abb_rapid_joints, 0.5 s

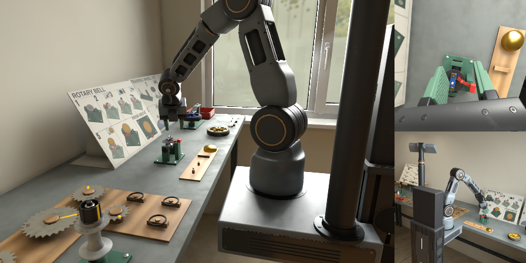R joints 22 11 123 139 -34 81, 436 -221 951, 14 -46 -88, -94 -33 3, 42. Torso joints 462. Base. Camera 93 678 1206, 26 -92 -28, -96 -27 -2
MoveAbsJ [21.8,11.4,122.5,138.6,-34.2,80.8], vmax, fine, tool0;
g_MoveTo 42.2;
Set_torso [462.1];
Set_base [0.0,0.0,0.0];

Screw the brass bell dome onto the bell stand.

MoveAbsJ [27.9,5.3,133.8,109.0,-18.6,63.6], vmax, fine, tool0;
g_MoveTo 65.7;
